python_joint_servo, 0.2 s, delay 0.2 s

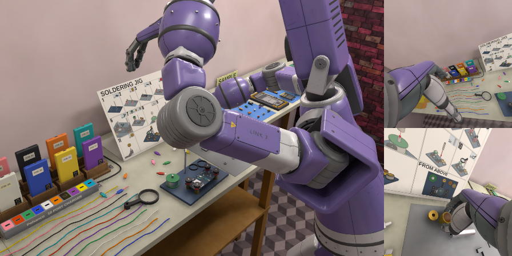R joints 84 59 -89 83 37 -67 100, 534 -428 22, -1 0 -100, 56 -83 0, 27, tips 15 26 124, 24 69 125, 6 68 125, -10 40 66. L joints 138 34 -63 98 -97 111 -120, 464 111 541, 0 0 -100, -100 0 0, 96, tips 15 12 123, 21 -106 124, 4 -106 125, -13 -107 122. Torso joints 464. Base. Camera 111 870 877, 27 -81 -52, -94 -34 3
right.servo_j([1.467, 1.021, -1.553, 1.451, 0.648, -1.169, 1.741])
right.gripper.move(0.027)
right.move_thumb(0.015, 0.026, 0.124)
right.move_index(0.024, 0.069, 0.125)
right.move_middle(0.006, 0.068, 0.125)
right.move_ring(-0.010, 0.040, 0.066)
left.servo_j([2.405, 0.597, -1.104, 1.710, -1.691, 1.938, -2.088])
left.gripper.move(0.096)
left.move_thumb(0.015, 0.012, 0.123)
left.move_index(0.021, -0.106, 0.124)
left.move_middle(0.004, -0.106, 0.125)
left.move_ring(-0.013, -0.107, 0.122)
torso.move(0.464)
base.move(0.000, 0.000, 0.000)

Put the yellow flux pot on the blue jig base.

right.servo_j([1.467, 1.022, -1.552, 1.452, 0.647, -1.169, 1.741])
right.gripper.move(0.010)
right.move_thumb(0.016, 0.031, 0.124)
right.move_index(0.024, 0.063, 0.126)
right.move_middle(0.006, 0.063, 0.125)
